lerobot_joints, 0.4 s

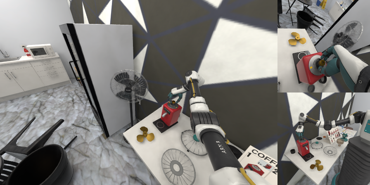R joints 61 33 51 56 -104 -69, 570 -437 249, 0 1 -100, 51 86 1, 29, tips 15 25 124, 24 68 126, 7 69 126, -10 40 66, -21 39 60. Torso joints 405. Base. Camera 85 -26 725, 80 -20 -57, -24 -97 0
{"j1.pos": 60.6, "j2.pos": 33.3, "j3.pos": 50.8, "j4.pos": 55.6, "j5.pos": -104.0, "j6.pos": -68.8, "grip.pos": 30, "thumb_x.pos": 14.9, "thumb_y.pos": 24.6, "thumb_z.pos": 124.3, "index_x.pos": 23.7, "index_y.pos": 68.4, "index_z.pos": 125.9, "middle_x.pos": 6.7, "middle_y.pos": 69.2, "middle_z.pos": 125.5, "ring_x.pos": -9.6, "ring_y.pos": 40.4, "ring_z.pos": 65.8, "little_x.pos": -21.3, "little_y.pos": 39.3, "little_z.pos": 59.6, "t1.pos": 404.5, "forward.pos": 0.0, "left.pos": 0.0, "turn_left.pos": 0.0}

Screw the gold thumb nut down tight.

{"j1.pos": 60.9, "j2.pos": 33.3, "j3.pos": 50.3, "j4.pos": 55.4, "j5.pos": -104.0, "j6.pos": -69.2, "grip.pos": 23, "thumb_x.pos": 14.9, "thumb_y.pos": 30.6, "thumb_z.pos": 124.3, "index_x.pos": 23.7, "index_y.pos": 64.0, "index_z.pos": 125.9, "middle_x.pos": 6.7, "middle_y.pos": 62.7, "middle_z.pos": 125.5, "ring_x.pos": -9.6, "ring_y.pos": 40.4, "ring_z.pos": 65.9, "little_x.pos": -21.1, "little_y.pos": 38.9, "little_z.pos": 59.4, "t1.pos": 404.5, "forward.pos": 0.1, "left.pos": 0.0, "turn_left.pos": 0.0}
